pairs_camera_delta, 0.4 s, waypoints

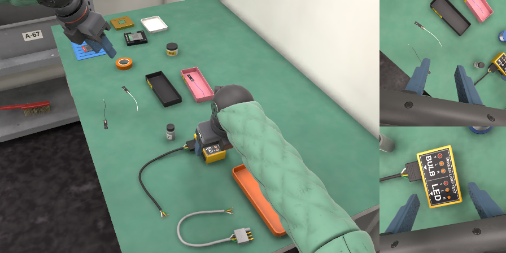R 63 51 901, -12 45 88, 93 -25 26, 78. L -214 -191 865, 27 43 86, 83 34 -44, 41. Camera 1530, 0 -72 -70

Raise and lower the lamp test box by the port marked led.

R: position x=+0 y=+18 z=+17 rotation rx=+0.1 ry=+0.0 rz=+0.0 | L: position x=+0 y=+0 z=+0
